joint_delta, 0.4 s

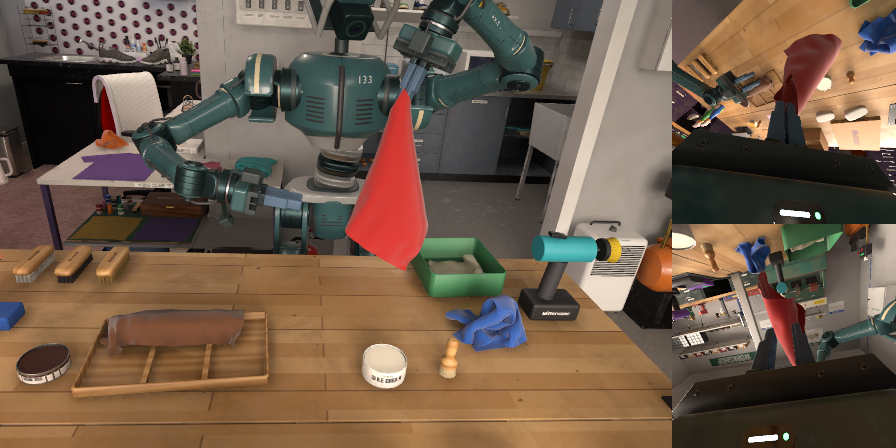R joints 55 50 -60 90 145 -57 -81, 490 -95 245, 0 98 -18, -100 0 0, 22. L joints 114 35 -77 86 115 -95 22, 473 103 456, 13 -36 -92, 62 76 -21, 2. Torso joints 496. Base. Camera 1352 -60 604, -90 5 -43, 3 100 6

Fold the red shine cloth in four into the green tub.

R469478535481494486490500 L524504478539459531663498 B500500500
